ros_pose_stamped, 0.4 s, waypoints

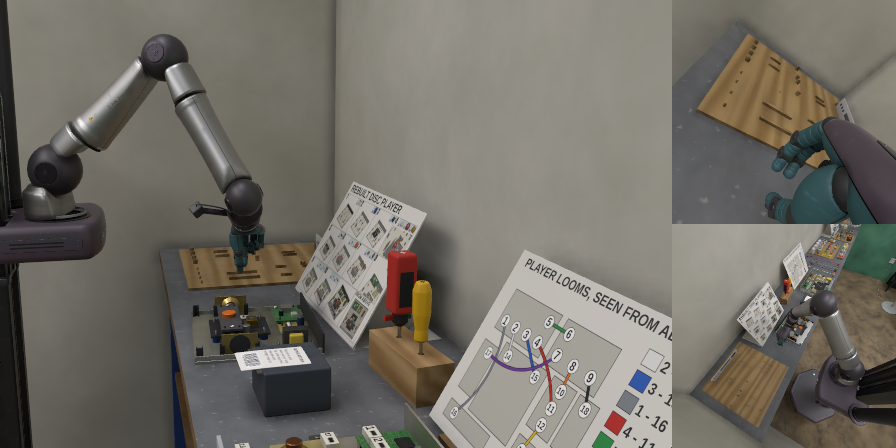R 457 -73 912, 2 18 -98, 18 97 18, 21, tips 15 30 124, 24 65 125, 7 66 125, -10 40 66, -21 39 59. Base. Camera 230 -1744 1368, 26 94 -21, 97 -26 1
pose: {position: {x: 0.4575, y: -0.0725, z: 0.9122}, orientation: {x: 0.093, y: 0.992, z: 0.089, w: 0.003}}
gripper: {position: 0.0207}
thumb: {thumb_x: 0.0154, thumb_y: 0.0301, thumb_z: 0.1236}
index: {index_x: 0.0235, index_y: 0.0654, index_z: 0.1250}
middle: {middle_x: 0.0065, middle_y: 0.0663, middle_z: 0.1247}
ring: {ring_x: -0.0098, ring_y: 0.0400, ring_z: 0.0656}
little: {little_x: -0.0210, little_y: 0.0390, little_z: 0.0593}
base: {forward: 0.0000, left: 0.0000, turn_left: 0.000}

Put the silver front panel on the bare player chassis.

pose: {position: {x: 0.4837, y: 0.0111, z: 0.9206}, orientation: {x: 0.400, y: 0.916, z: 0.033, w: 0.012}}
gripper: {position: 0.0185}
thumb: {thumb_x: 0.0151, thumb_y: 0.0301, thumb_z: 0.1238}
index: {index_x: 0.0235, index_y: 0.0652, index_z: 0.1251}
middle: {middle_x: 0.0065, middle_y: 0.0648, middle_z: 0.1253}
ring: {ring_x: -0.0098, ring_y: 0.0402, ring_z: 0.0660}
little: {little_x: -0.0214, little_y: 0.0389, little_z: 0.0600}
base: {forward: 0.0000, left: -0.0002, turn_left: 0.000}
